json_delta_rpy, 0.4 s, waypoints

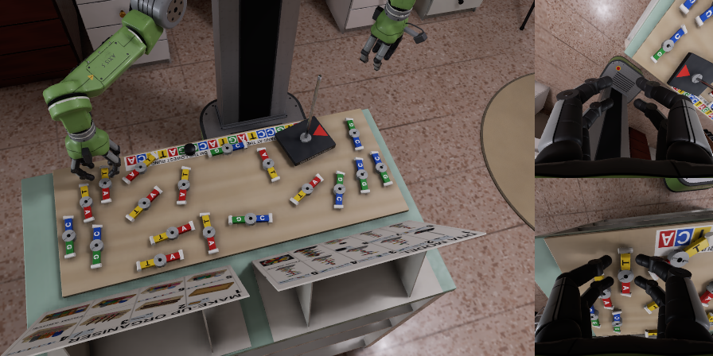R 413 -547 52, 4 0 -100, 6 100 1, 32, tips 18 -24 146, 18 24 146, -18 24 147, -18 -24 147. L 331 199 190, -4 -3 -100, 57 -82 0, 32, tips 18 24 146, 18 -24 146, -18 -24 146, -18 24 146. Base. Camera 1078 -366 1063, -46 19 -87, 27 96 6

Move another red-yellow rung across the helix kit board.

{"right": {"position": {"x": 1.2, "y": 3.5, "z": -25.5}, "thumb": {"thumb_x": 0.0, "thumb_y": -0.1, "thumb_z": 0.0}, "index": {"index_x": 0.0, "index_y": 0.1, "index_z": -0.1}, "middle": {"middle_x": 0.0, "middle_y": -0.3, "middle_z": -0.1}, "ring": {"ring_x": 0.0, "ring_y": 0.4, "ring_z": -0.1}}, "left": {"position": {"x": -0.1, "y": 0.2, "z": 0.0}, "thumb": {"thumb_x": 0.0, "thumb_y": 0.2, "thumb_z": 0.1}, "index": {"index_x": 0.0, "index_y": -0.3, "index_z": 0.1}, "middle": {"middle_x": 0.0, "middle_y": -0.3, "middle_z": 0.1}, "ring": {"ring_x": 0.0, "ring_y": 0.3, "ring_z": 0.1}}, "base": {"forward": 0.0, "left": 0.1, "turn_left": 0.0}}
